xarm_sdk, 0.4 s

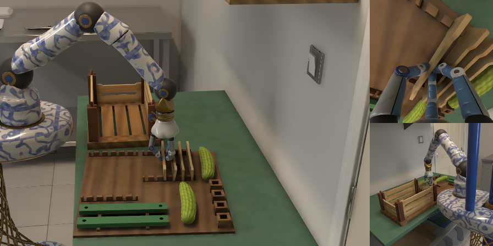R 543 -156 49, 0 0 -100, 100 -8 0, 2, tips 0 -13 146, 5 6 144, -5 6 144. Base. Camera 345 -1760 956, 15 89 -43, 99 -15 2
arm.set_servo_cartesian([543.2, -156.0, 48.6, -180.0, -0.2, 85.3])
arm.set_gripper_position(15)
arm.move_thumb(0.0, -12.5, 145.9)
arm.move_index(5.3, 5.5, 143.6)
arm.move_middle(-5.1, 5.6, 143.7)
base.move(0.0, 0.0, 0.0)

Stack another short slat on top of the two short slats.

arm.set_servo_cartesian([543.3, -156.0, 102.9, -180.0, -0.2, 85.3])
arm.set_gripper_position(93)
arm.move_thumb(0.0, 10.2, 132.1)
arm.move_index(-15.7, -9.3, 126.1)
arm.move_middle(15.9, -9.5, 125.7)
base.move(0.0, 0.1, 0.0)
